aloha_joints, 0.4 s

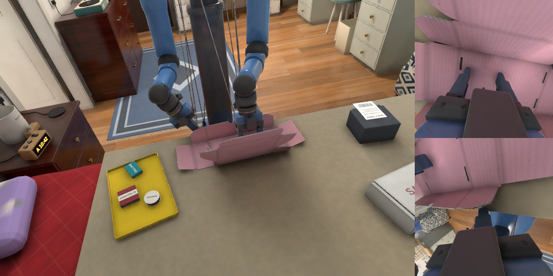R joints 6 -6 108 31 -100 -1, 404 -137 37, 6 51 -86, 3 -86 -51, 0. L joints -23 11 91 -7 -86 25, 534 55 33, 30 1 -96, 6 -100 0, 60. Torso joints 617. Base. Camera 1227 -103 716, -75 0 -66, 12 98 -14
[-0.396, 0.192, 1.581, -0.126, -1.505, 0.443, 0.64, 0.106, -0.110, 1.880, 0.543, -1.739, -0.022, 0.00, 0.617, 0.000, 0.000, 0.000]

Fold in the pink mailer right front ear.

[-0.386, 0.189, 1.530, -0.111, -1.458, 0.431, 0.64, 0.090, 0.092, 1.657, 0.534, -1.718, -0.017, 0.00, 0.616, 0.000, 0.000, 0.000]
